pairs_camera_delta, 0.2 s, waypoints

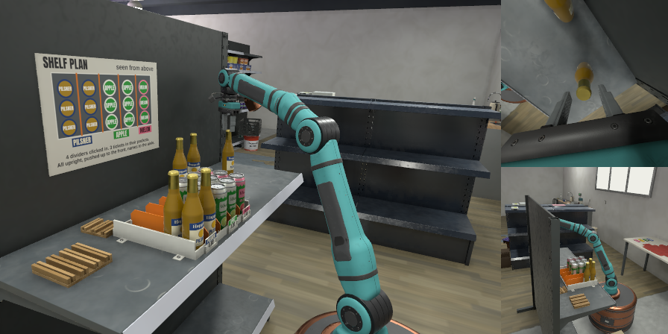R -102 -178 1546, -4 96 26, -62 -23 75, 50. Base. Camera 460, 4 -96 -26

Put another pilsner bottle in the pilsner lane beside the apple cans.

position x=+0 y=+37 z=+11 rotation rx=-0.1 ry=+1.9 rz=+0.5 | base forward=+0 left=+0 turn_left=+0.0
